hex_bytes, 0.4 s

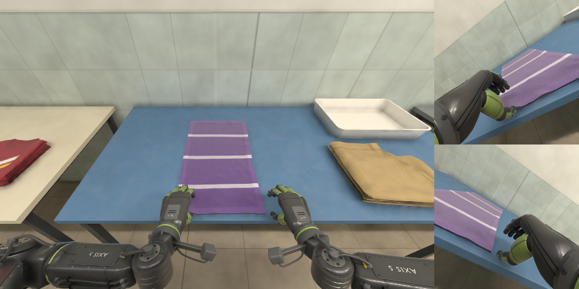R 177 511 283, -16 82 55, 0 -55 83, 44, tips 15 18 125, 21 76 126, 4 76 125, -13 76 122, -28 79 110. L -83 505 277, 12 86 49, 1 50 -87, 43, tips 15 -18 125, 21 -76 125, 4 -76 125, -13 -77 122, -28 -78 109. Base. Head 0 42. Camera 1329, 0 67 74, 100 0 0

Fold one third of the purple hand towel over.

7668BC7649467FB8318C180080080080080080080080080080080080080080080079571376A66A8007CD8CB800800800800800800800800800800800800800800800800800800800800
